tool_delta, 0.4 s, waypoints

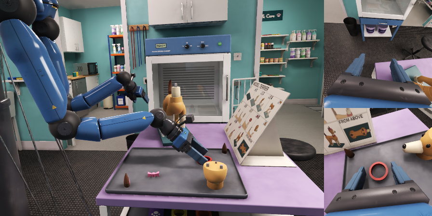R 140 363 778, 75 64 -16, -21 0 -98, 73. L -134 235 1293, 29 64 71, 93 0 -37, 73. Base. Camera 393, -1 22 98, 100 4 0

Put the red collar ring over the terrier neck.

R498500506500500500500 L500500500 B500500500
